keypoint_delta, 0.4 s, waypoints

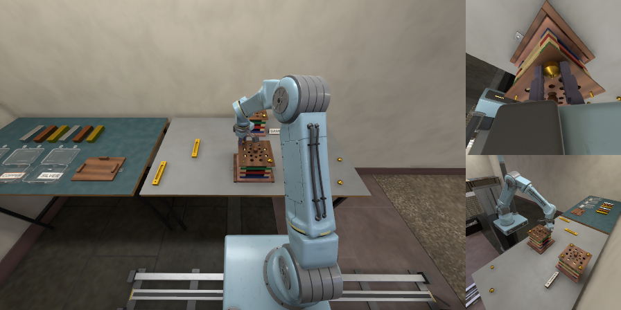R 43 554 574, -1 100 0, 62 1 78, 24. Base. Camera 713, 0 75 66, 100 0 0

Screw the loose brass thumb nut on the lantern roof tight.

R495500509494501534509500462 B500500500
